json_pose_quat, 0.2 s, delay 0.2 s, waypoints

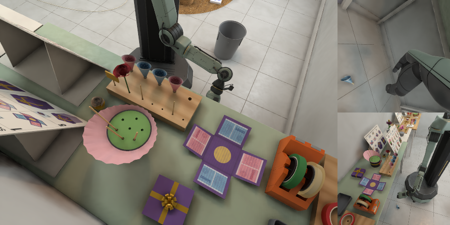R 448 323 425, 5 -46 -89, 100 9 1, 30, tips 19 23 149, 19 90 150, 8 53 90, -13 48 79. Camera 944 165 1369, -46 -2 -89, -11 99 4
{"arm": {"position": [0.448, 0.323, 0.425], "rotation": [0.178, 0.655, 0.717, -0.158], "gripper": 0.030, "thumb": [0.019, 0.023, 0.149], "index": [0.019, 0.090, 0.150], "middle": [0.008, 0.053, 0.090], "ring": [-0.013, 0.048, 0.079]}}

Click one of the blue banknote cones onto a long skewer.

{"arm": {"position": [0.448, 0.323, 0.385], "rotation": [0.176, 0.654, 0.719, -0.155], "thumb": [0.019, 0.022, 0.149], "ring": [-0.013, 0.048, 0.080]}}
